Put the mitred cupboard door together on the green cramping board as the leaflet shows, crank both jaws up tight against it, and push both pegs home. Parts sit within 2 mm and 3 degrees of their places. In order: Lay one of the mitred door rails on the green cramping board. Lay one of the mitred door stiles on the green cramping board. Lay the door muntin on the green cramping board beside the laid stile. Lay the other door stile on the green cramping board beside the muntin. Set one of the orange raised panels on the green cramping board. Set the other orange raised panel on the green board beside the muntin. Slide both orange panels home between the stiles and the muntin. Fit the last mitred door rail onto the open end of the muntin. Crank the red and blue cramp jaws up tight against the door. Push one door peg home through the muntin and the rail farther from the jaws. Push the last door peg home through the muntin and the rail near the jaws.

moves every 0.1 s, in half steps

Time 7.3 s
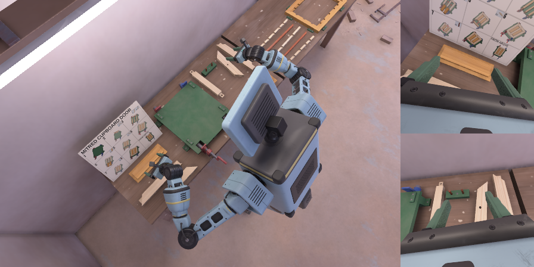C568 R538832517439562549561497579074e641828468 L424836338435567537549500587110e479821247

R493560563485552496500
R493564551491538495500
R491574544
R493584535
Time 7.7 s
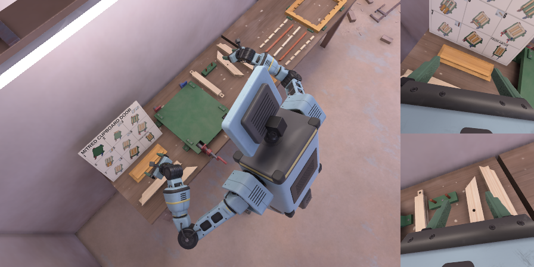C568 R536848528452567557576500564074e630834467 L424837339435567537549500587110e479821247

R496592525
R497582513
R499560504
R499536502
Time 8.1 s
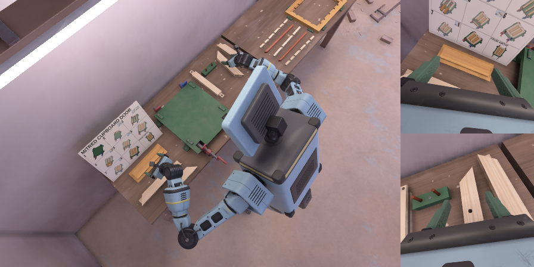C568 R536864530452566557576500564074e630840464 L424837339435567537549500587110e479821247

hold
R500500500
hold
hold
R503512500
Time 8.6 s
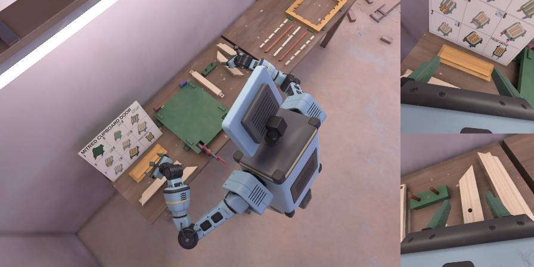C568 R536865530452566557577500564074e630841463 L424837339435567537549500587110e479821247

R507528498499502502500
R510540497
R507542498497500500500
R503538500
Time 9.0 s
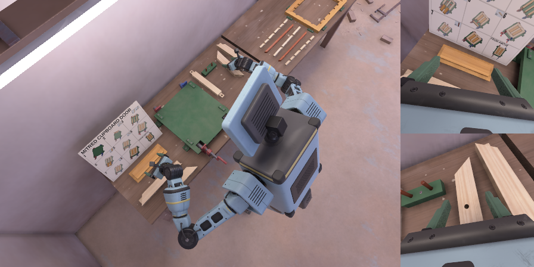C568 R537872530452567557577501564074e631843462 L424837339435567537549500587110e479821247

R500532500500500500500
R498522499
hold
hold
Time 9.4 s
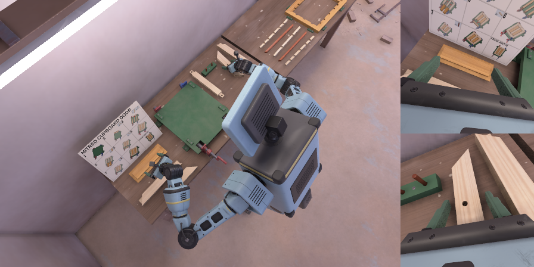C568 R537877530452567557577501564074e630845460 L424837339435567537549500587110e479821247

R503500500500500500462
hold
R500500500
hold
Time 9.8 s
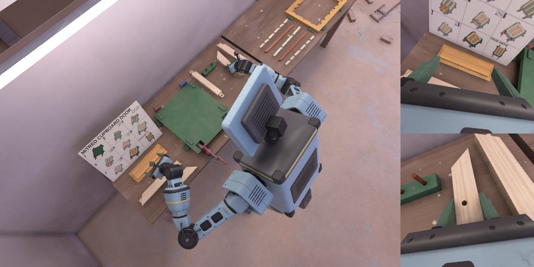C568 R537877530452567557577501564048e631845460 L424836339435567537549500587110e479821247

hold
hold
R500474500
R500446500
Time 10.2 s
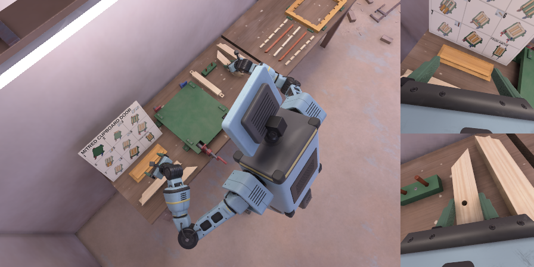C568 R537875530452567557577501564048e631844461 L424837339435567537549500587110e479821247

R500410503
R498390499
R487380490
R472392480500496500500
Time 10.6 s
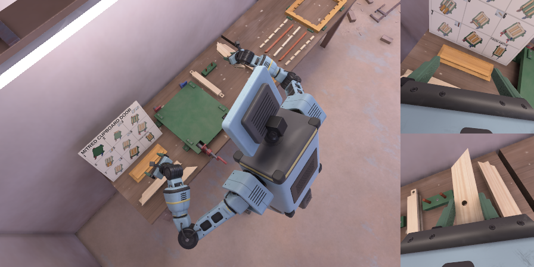C568 R536853529452567557577501564048e630837465 L424836339435567537549500587110e479821247

R464422474500478500500
R460458470500456500500
R456478465500448500500
R452484461499446502500
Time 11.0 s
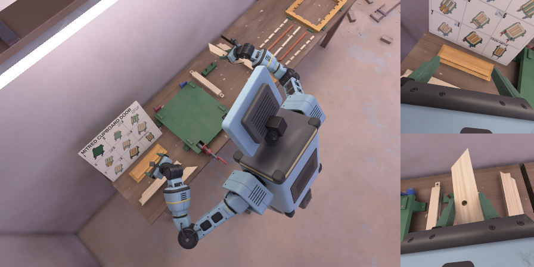C568 R527841522439567542557501582048e626832468 L424837339435567537549500587110e479821247

R448492456499446502500
R443496452502444501500
R443500449502444501500
R445500451500446500500
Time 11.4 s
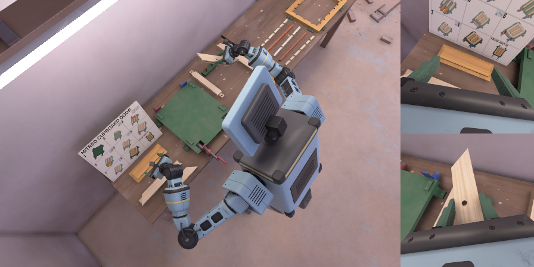C568 R515840512426566514519501598048e619831469 L424837339435567537549500587110e479821247

R446500452500446500500
R451500456500450500500
R463498466500462500500
R476498476500474500500
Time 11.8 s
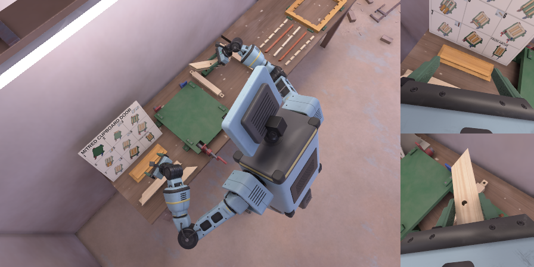C568 R505840503426566486483501599048e606828469 L424837339435567537549500587110e479821247

R490500487500488500500
L500500500
R500500500
hold
hold
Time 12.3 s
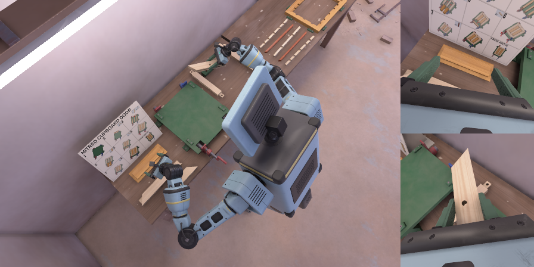C568 R503840501427566483478501598048e604828469 L424837339435567537549500587110e479821247

B499497507
B498492519
B496486532
B495481544
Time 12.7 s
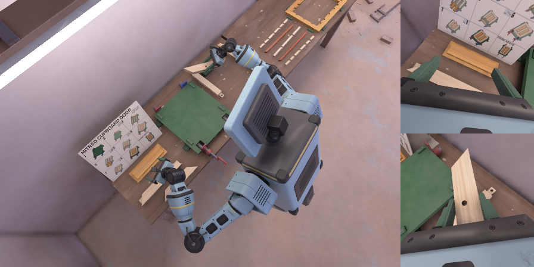C568 R495840497428566478471501596048e600828471 L428837329433567532543500590110e486821243

B494477554
B493473563
B493470569
B493468573
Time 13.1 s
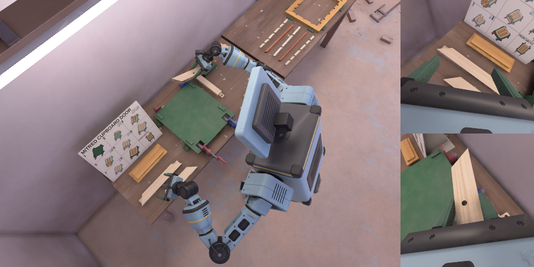C568 R475840483434566464453501588048e583828478 L441837305428567519525499597110e514821232

B493467575
B493468573
B493469571
B493472565
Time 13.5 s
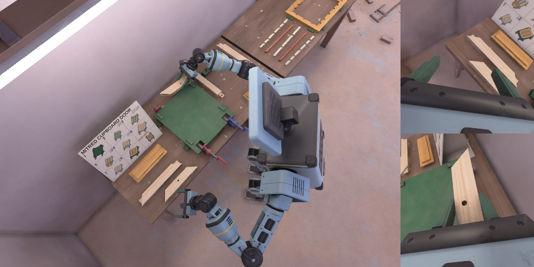C568 R458840466442566452437501577048e562828481 L459836285426567504506500600110e549821227

B494476557
B495480547
B496485535
B497491523
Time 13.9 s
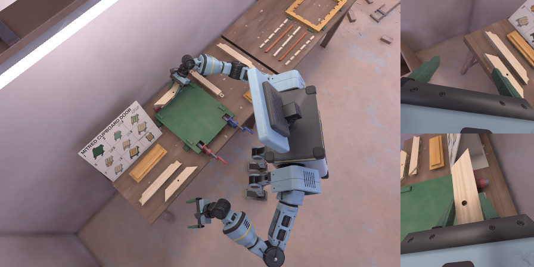C568 R447840449451566443425501567048e548828481 L476836271426567493490500599110e573821227

B499496510
hold
hold
hold
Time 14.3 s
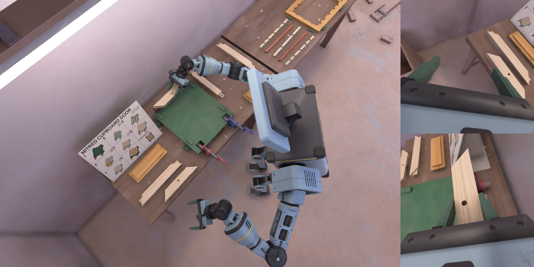C568 R446840448451566443425501566048e546828481 L477837270426567492489500599110e576821228

hold
R507522508
R510544513502502501500
R510552516502504501500
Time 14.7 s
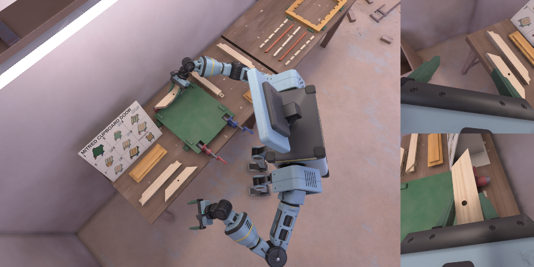C568 R447846450450566444425500567048e549830482 L477837270426567492489500599110e576821228

R510542516
R507524511
R503506502
hold
hold
